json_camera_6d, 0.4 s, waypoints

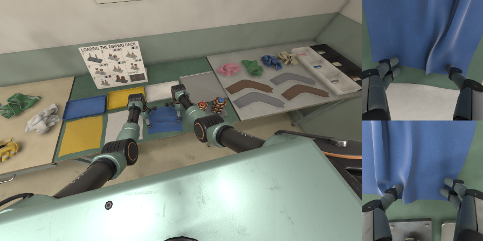R -32 -54 888, -7 49 87, -23 -86 46, 84, tips 0 -53 146, 12 51 147, -12 44 147. L -224 -4 861, 6 46 89, 24 86 -46, 94, tips 0 55 146, 12 -56 147, -12 -55 147. Base. Camera 769, 0 -48 -88
{"right": {"position": [-0.032, -0.054, 0.888], "rotation": [-0.970, 0.172, -0.170, -0.232, -0.857, 0.459], "gripper": 0.084, "thumb": [0.000, -0.053, 0.146], "index": [0.012, 0.051, 0.147], "middle": [-0.012, 0.044, 0.147]}, "left": {"position": [-0.224, -0.004, 0.861], "rotation": [0.969, -0.239, 0.056, 0.238, 0.856, -0.460], "gripper": 0.094, "thumb": [0.000, 0.055, 0.146], "index": [0.012, -0.056, 0.147], "middle": [-0.012, -0.055, 0.147]}, "base": [0.000, 0.000, 0.000]}

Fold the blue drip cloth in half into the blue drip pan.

{"right": {"position": [-0.036, -0.060, 0.891], "rotation": [-0.970, 0.173, -0.174, -0.235, -0.855, 0.462], "gripper": 0.094, "thumb": [0.000, -0.054, 0.146], "index": [0.012, 0.053, 0.147], "middle": [-0.012, 0.060, 0.146]}, "left": {"position": [-0.226, -0.002, 0.862], "rotation": [0.969, -0.240, 0.056, 0.238, 0.853, -0.464], "gripper": 0.109, "thumb": [0.000, 0.065, 0.145], "index": [0.012, -0.060, 0.147], "middle": [-0.012, -0.064, 0.146]}, "base": [0.000, 0.000, 0.000]}
